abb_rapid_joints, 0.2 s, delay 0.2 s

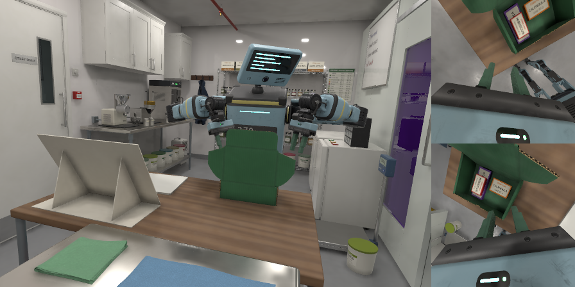R joints 105 31 -76 98 87 -80 29, 529 -68 1061, 18 34 -92, 61 -77 -16, 36. L joints 112 52 -80 104 97 -91 10, 492 237 1079, 8 -17 -98, -69 -72 7, 36. Torso joints 465. Base. Camera 1659 198 1280, -95 -26 -17, -27 96 4
T_ROB_R: MoveAbsJ [105.2,31.4,-76.4,98.0,86.6,-79.5,29.1], vmax, fine, tool0;
T_ROB_R: g_MoveTo 36.2;
T_ROB_L: MoveAbsJ [111.9,51.9,-80.1,104.4,97.0,-90.6,10.3], vmax, fine, tool0;
T_ROB_L: g_MoveTo 36.0;
Set_torso [464.8];
Set_base [0.0,0.0,0.0];

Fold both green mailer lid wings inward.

T_ROB_R: MoveAbsJ [101.8,39.9,-70.7,98.9,93.0,-76.0,5.0], vmax, fine, tool0;
T_ROB_L: MoveAbsJ [110.4,47.5,-77.5,92.0,98.2,-89.8,-13.8], vmax, fine, tool0;
Set_base [0.1,0.1,0.0];
